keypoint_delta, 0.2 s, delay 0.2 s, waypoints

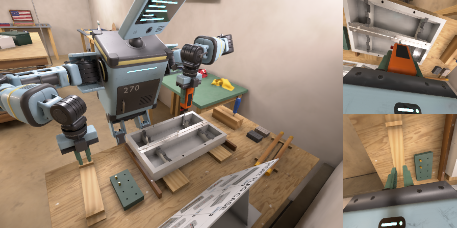R -280 484 424, 1 100 0, 81 0 59, 17. L 96 369 711, 1 100 0, 80 -1 60, 42. Base. Camera 643, 3 54 84, 100 -6 0

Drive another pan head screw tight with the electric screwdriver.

R500500500501500501501500501 L482514489490500493505500506 B500500500
